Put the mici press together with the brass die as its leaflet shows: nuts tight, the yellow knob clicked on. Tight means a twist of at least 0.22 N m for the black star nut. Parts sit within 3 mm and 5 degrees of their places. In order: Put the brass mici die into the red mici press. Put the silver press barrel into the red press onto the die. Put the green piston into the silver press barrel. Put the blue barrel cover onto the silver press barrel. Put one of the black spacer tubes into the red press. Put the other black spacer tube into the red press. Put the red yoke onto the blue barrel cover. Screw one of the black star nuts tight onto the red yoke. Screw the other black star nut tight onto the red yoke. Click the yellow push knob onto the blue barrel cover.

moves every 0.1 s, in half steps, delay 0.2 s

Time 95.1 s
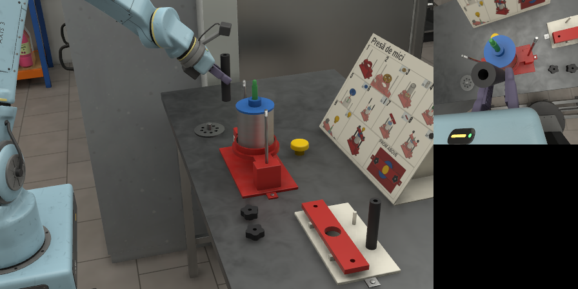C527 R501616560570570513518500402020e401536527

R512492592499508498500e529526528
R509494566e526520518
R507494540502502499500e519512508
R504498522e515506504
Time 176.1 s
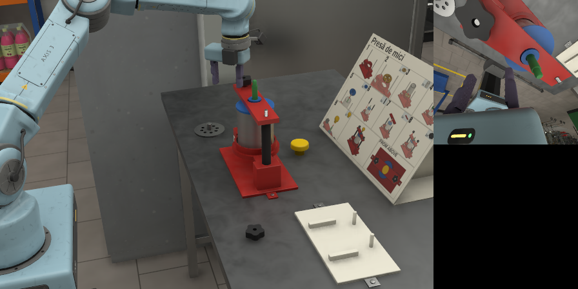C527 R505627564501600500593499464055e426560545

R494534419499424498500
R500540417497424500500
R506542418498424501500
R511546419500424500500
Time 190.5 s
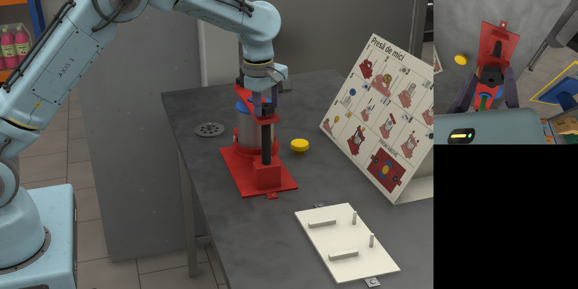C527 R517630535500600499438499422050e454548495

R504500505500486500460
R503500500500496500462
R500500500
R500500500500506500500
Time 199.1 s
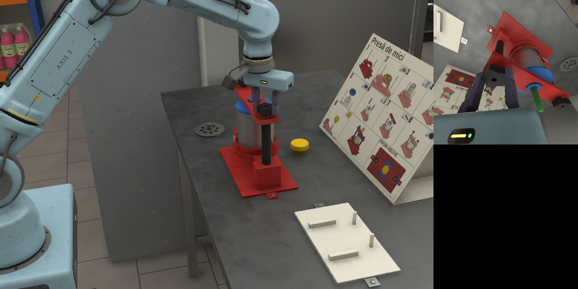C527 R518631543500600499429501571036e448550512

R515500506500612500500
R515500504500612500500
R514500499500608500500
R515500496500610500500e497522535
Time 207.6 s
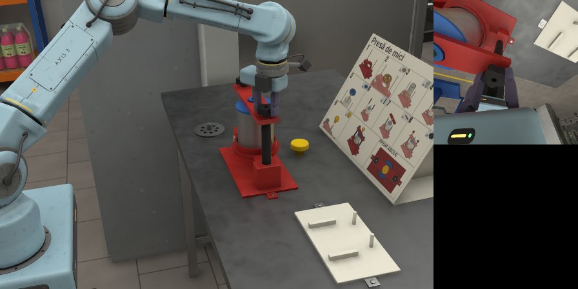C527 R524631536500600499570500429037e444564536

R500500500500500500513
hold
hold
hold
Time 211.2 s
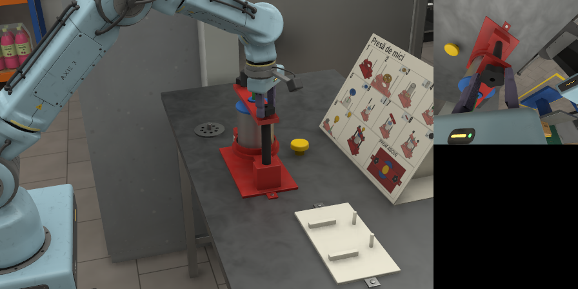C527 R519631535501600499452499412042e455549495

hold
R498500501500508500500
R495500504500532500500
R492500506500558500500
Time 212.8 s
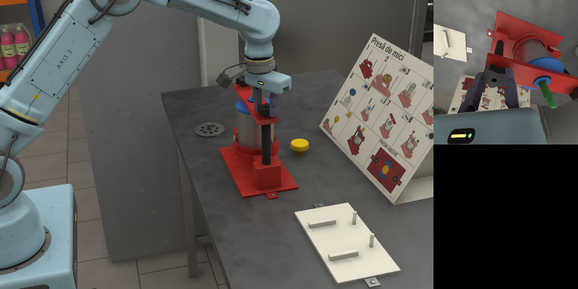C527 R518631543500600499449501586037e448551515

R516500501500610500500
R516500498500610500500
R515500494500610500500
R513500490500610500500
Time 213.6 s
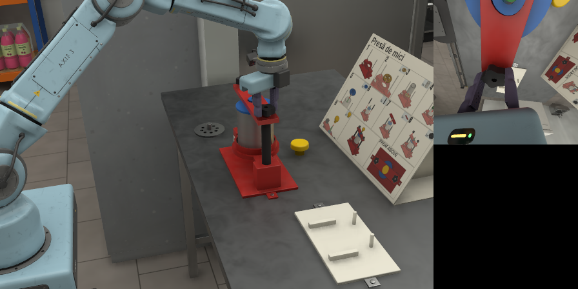C527 R525631542500600499591501542037e447559527

R497500482500610500500e487518532
R494500482500612500500
R491500484500610500500
R488500487500606500500
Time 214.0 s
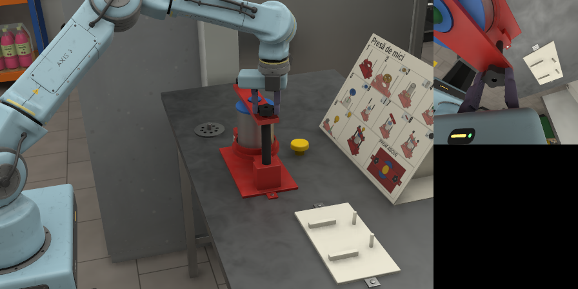C527 R525631538500600499592500461036e445563534

R487500490500588500500
R490500493500566500500
R495500496500538500500
R496500498500516500500
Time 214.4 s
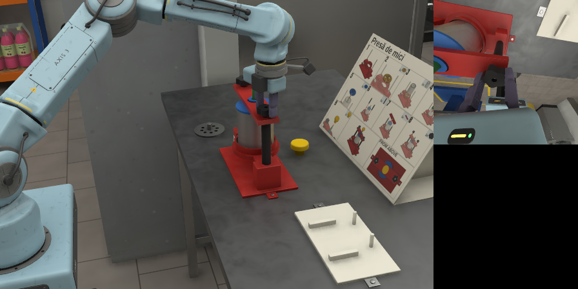C527 R523631536500600499544499410037e442567539

hold
hold
R499500498500504500514
hold
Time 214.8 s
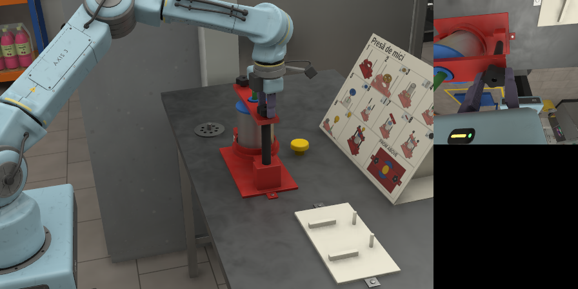C527 R522631535500600499535499406037e442567540

hold
hold
R500496497
R501484494
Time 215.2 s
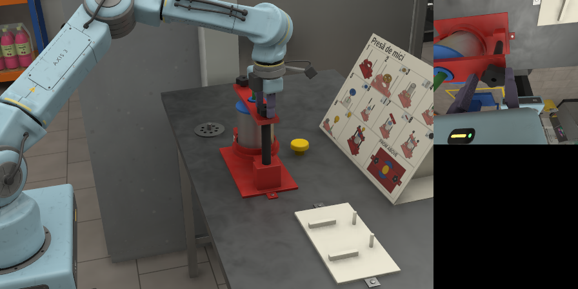C527 R522631535500600499533499406051e442567540

R502468493
R502454496
R502442499
R499432498
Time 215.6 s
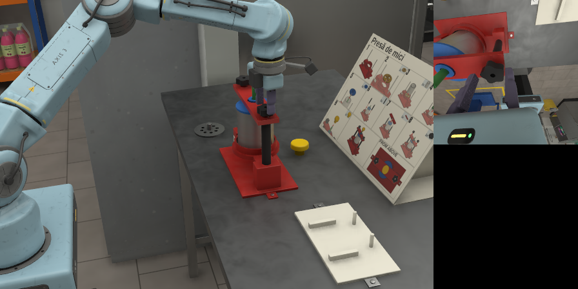C527 R523626534500600499533499406051e441564538

R500434500
R500446500
R500468500
R500486500
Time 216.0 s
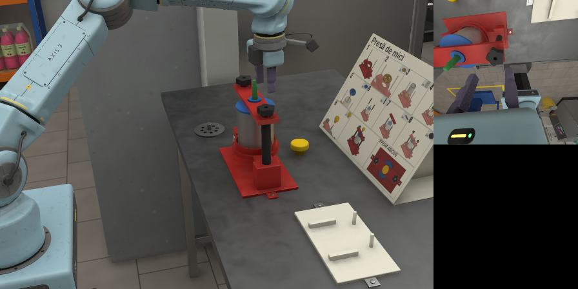C527 R523612534501600500533499406051e441559534

hold
hold
hold
hold
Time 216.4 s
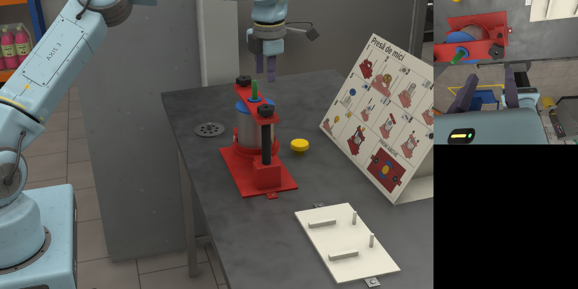C527 R523609534500600499533499406051e441559533

B500502500
B500508500
B500516500
B500525500
B500533500
B500540499
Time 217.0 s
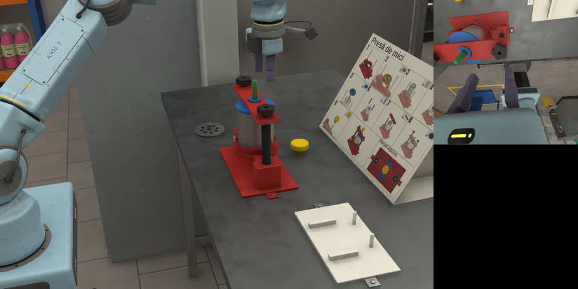C527 R522609539500600499533499406051e439559539

B500547499
B500552500
B499557500
B499562499
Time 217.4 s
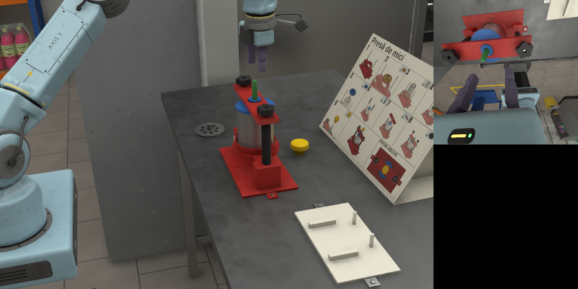C527 R518609556500600499533499406051e436559558

B500565499
B500567499
B500568499
B499569500
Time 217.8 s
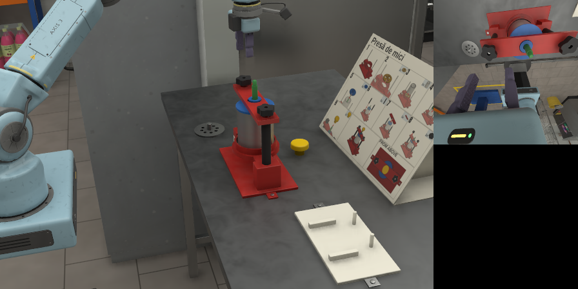C527 R512610583500600499533499406051e430559586

B499567500
B500565499
B500561499
B499558499
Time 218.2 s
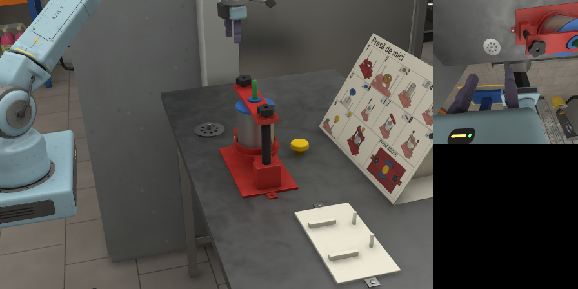C527 R506609612500600499533499405051e424559614

B499552500
B500546500
B500540500
B499532500
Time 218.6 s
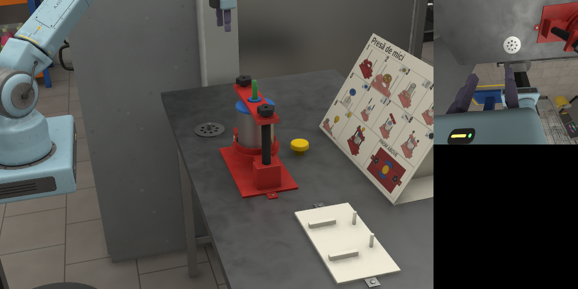C527 R501609635500600499532499405051e419559637

B499525500
B500517499
B501509499
hold
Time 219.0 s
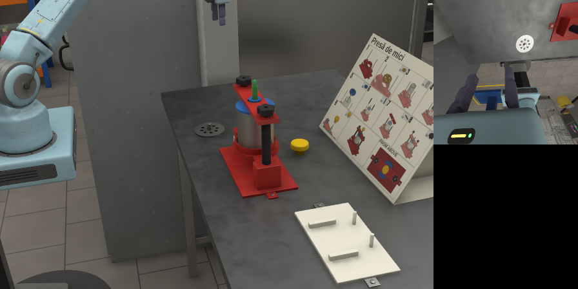C527 R498609648500600499532499405051e417559648

hold
hold
hold
hold
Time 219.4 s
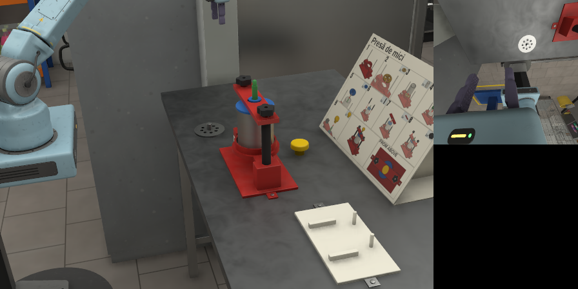C527 R499609649500600499532499405051e417559649

R500500500500496500517
R504504495500476500500
R508506487500450500500
R510508480500428500500
R513510478500414497500
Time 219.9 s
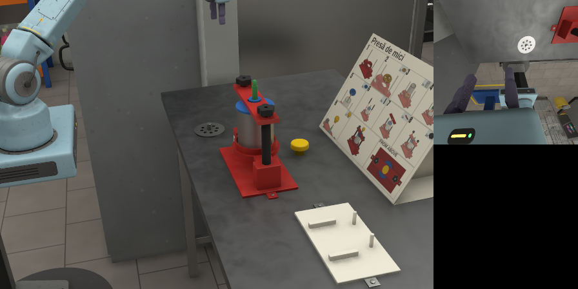C527 R499610648500600499544499410065e418558647

R515514476500406497500
R515514476500406500500
R515514476500404500500
R515512476502404499500
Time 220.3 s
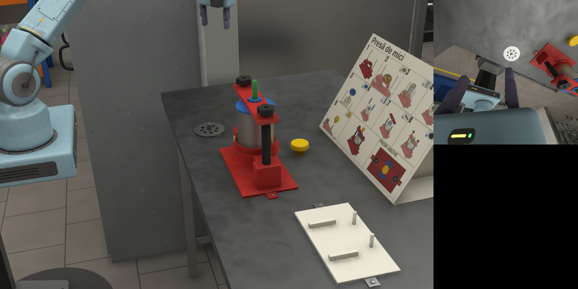C527 R502613643501600500590499456068e421554639

R515512476502404499500
R516514475500406500500
R516514475500404500500
R518516474500404500500
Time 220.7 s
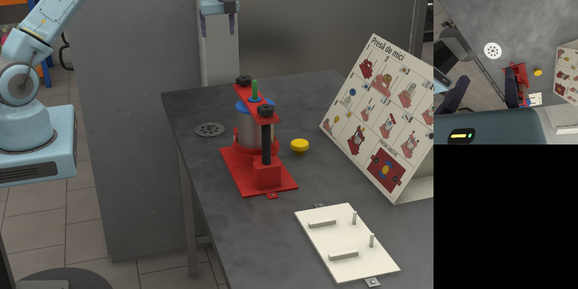C527 R505616638501600501596499527068e425552630

R518516474500406500500
R518518474500404500500
R519518473502404499500
R521518472500404500500
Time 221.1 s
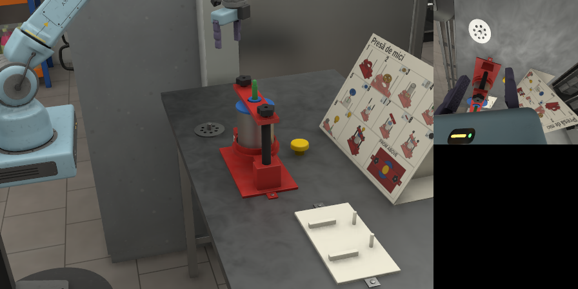C527 R509619633499600501555499584068e430553621

R520518470500406500500
R523520470500406500500
R525522466498406501500e528524474
R529526465497406502500e530528477
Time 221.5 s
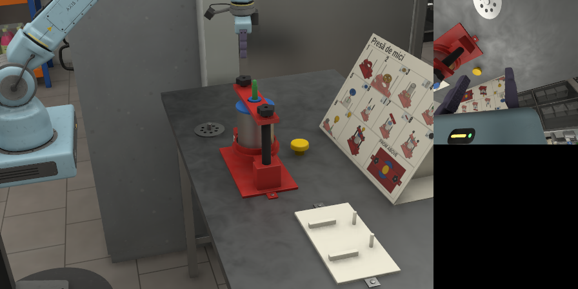C527 R513623626498600501485499599068e437556613

R529528463495406504500e533532475
R533534455494406505500
R536548448485408506500
R535558441476410508500
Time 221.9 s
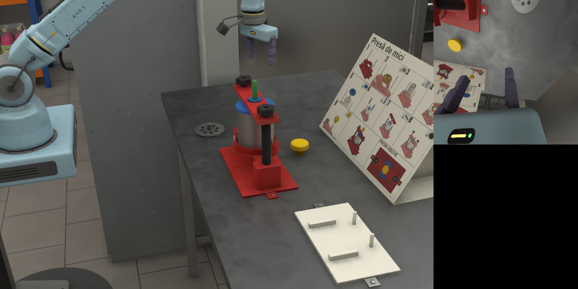C527 R520629618495600495423500564068e444563608

R533568435468418507500
R533576427460426503500
R530578427455436497500
R527578429451444492500
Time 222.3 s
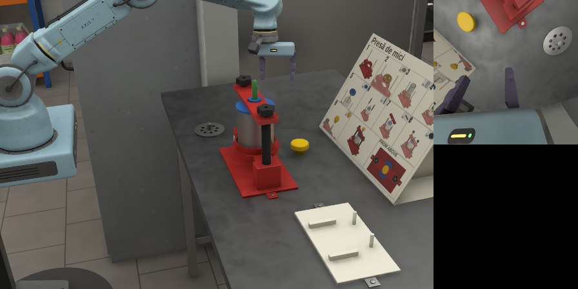C527 R528643604499596473400500504068e450573607

R525576433452456486500
R524572439455464484500
R517560450462472483500
R511544464472480486500
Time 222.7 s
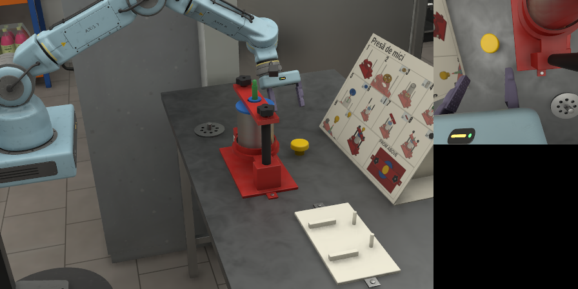C527 R534659589520581445406500466068e452580613

R504522482486490491500
R501506494
hold
hold
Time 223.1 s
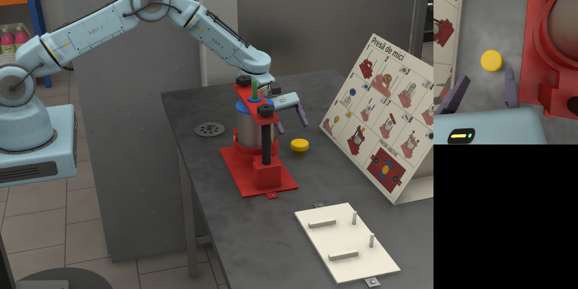C527 R536667583533569436411500454068e453584618

hold
R508514487
R515528476
R521536472
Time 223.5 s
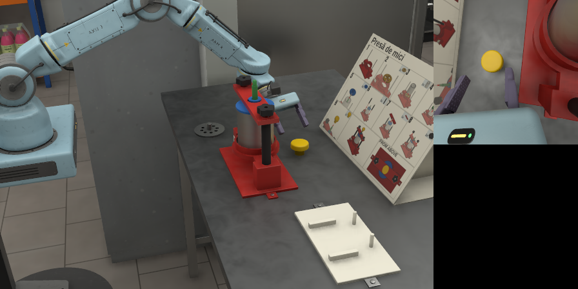C527 R536668582534569435411500454068e453585617

R521534474
R517528480
R512520486
R506508495
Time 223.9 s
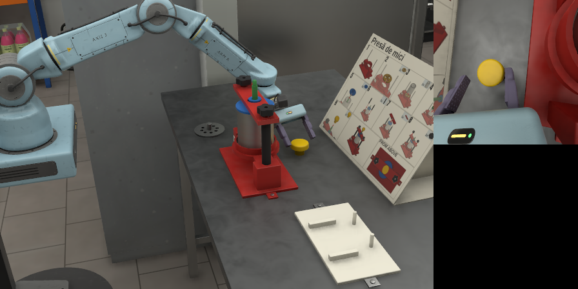C527 R540675576533569435411500455068e457593613

hold
hold
R500500500500500500460
R500500500500500500460
R500500500500500500460
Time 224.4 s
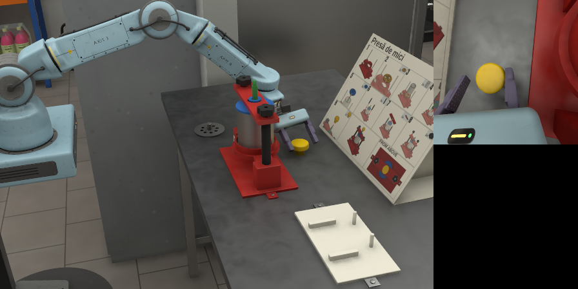C527 R541676576533569435411500454068e458594613

R500500500500500500460
R500500500500500500460
R500500500500500500490
R500500500500500500490
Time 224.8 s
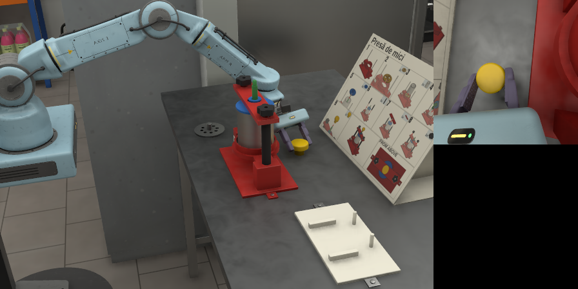C527 R541676576533569435411500454046e458594613

R500500500500500500490
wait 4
R500478500
R500452500
R504424502500494500500
R508410504500488500500
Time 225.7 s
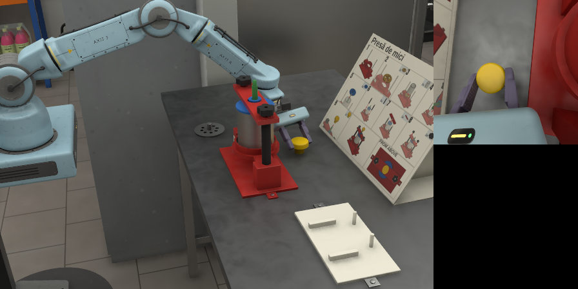C527 R541671576534569435411500454046e457590612

R512398509500478500500
R512394509500470500500
R508394507499468498500
R502394503499466498500
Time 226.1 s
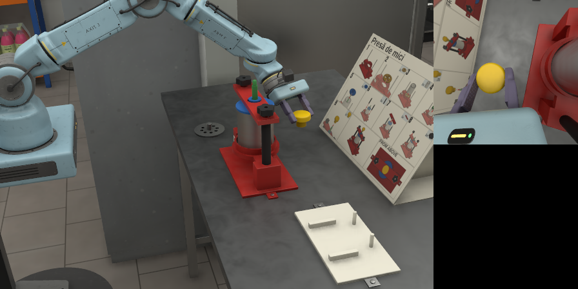C527 R544650577543569441419500441046e451575609

R492396496500464500500
R480400490500464500500
R467406483502464499500
R453414475502464499500
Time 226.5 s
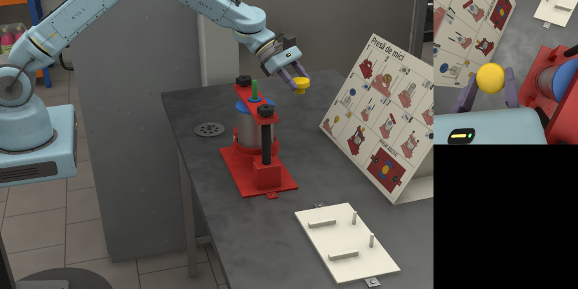C527 R542628577557568454438500422046e440556602

R439430466500466500500
R431442462500468500500
R431460462501472502500
R437476463501474502500
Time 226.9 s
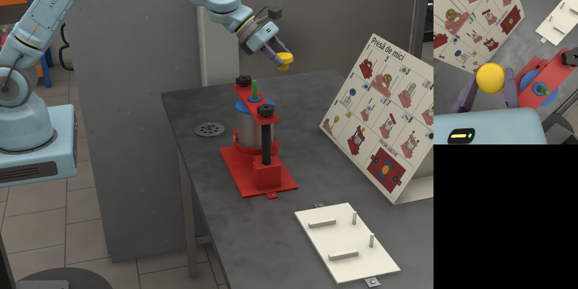C527 R529612570568568471460500408046e423539589

R441488465501474502500
R447500470500478500500
R452510473500480500500
R455516477501480502500
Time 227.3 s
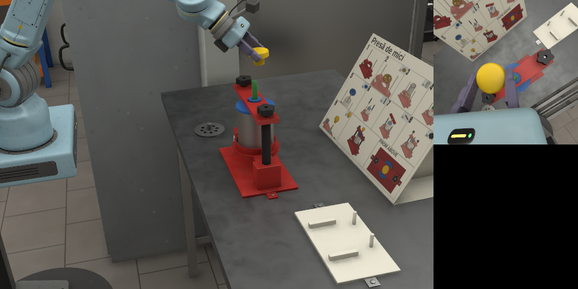C527 R516608563572568484478500402046e410532577

R459518476503482500500
R464524479500486500500
R480520487500492500500
hold
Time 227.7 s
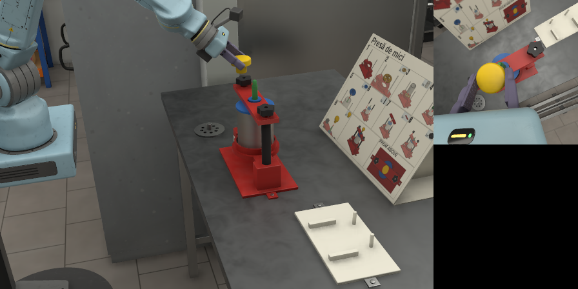C527 R507612558573568494492500400046e403531567

R499502498
hold
hold
hold
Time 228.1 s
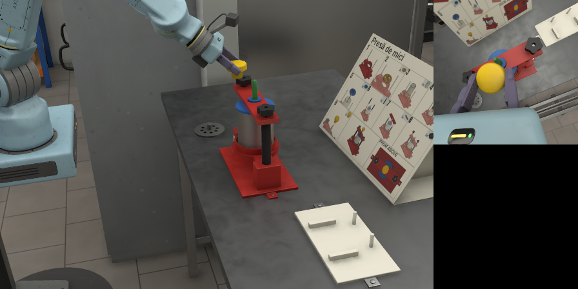C527 R506613558573568495493501400046e403531565

hold
R517500500
R535500496498500501500
R545502496
R542502499498500501500
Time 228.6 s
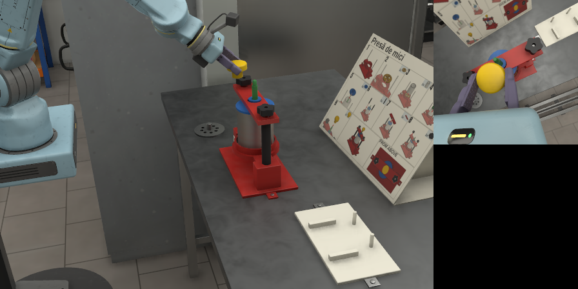C527 R509613558573568495493500400046e405532564

R530504500
R516510501
R504514499500498500500
R502516499
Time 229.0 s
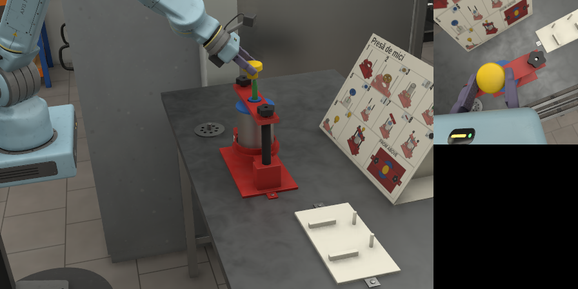C527 R516614557572569494493499400046e411536562

R500518500
R501518502
R500510500
hold
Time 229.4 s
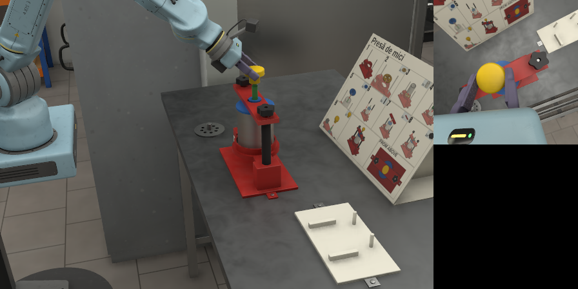C527 R517618557572569495494499400046e413537563

hold
hold
R499508498
R500518500
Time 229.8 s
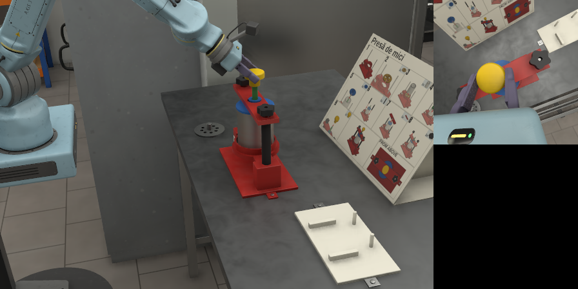C527 R517619557572569495494499400046e413537564

R500524500
R500530497
R502530499
hold
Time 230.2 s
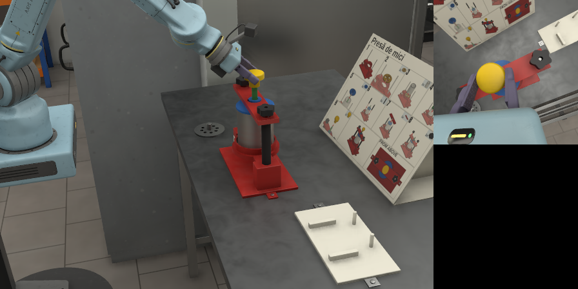C527 R517619557574567496494501400046e414536566

R503518498
R502508496
R502498496
R499488496
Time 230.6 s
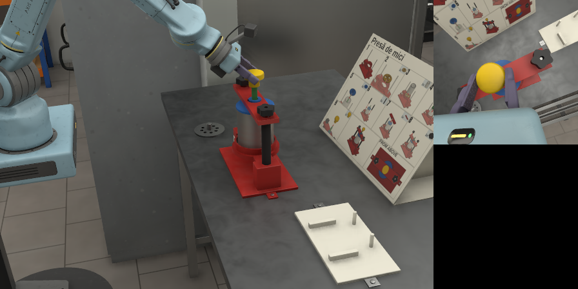C527 R517619557573568496494501400046e413537564

R500482497
R499478496
R499480496
R498480497
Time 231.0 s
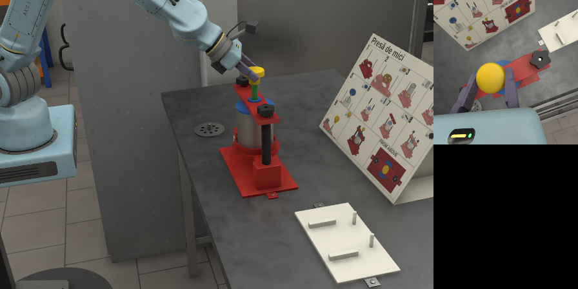C527 R517617557572569496494500400046e411537561

hold
R500494497
hold
hold
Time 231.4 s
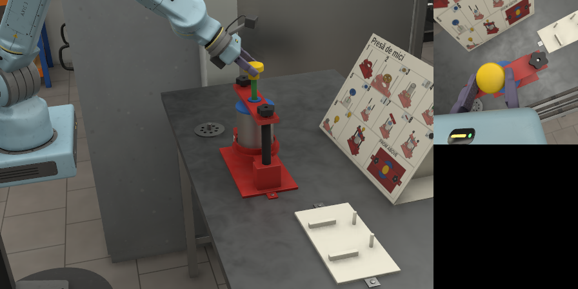C527 R517614557572569496494500400046e410536560

hold
R500504497
R500510497
R500514497
R500514497
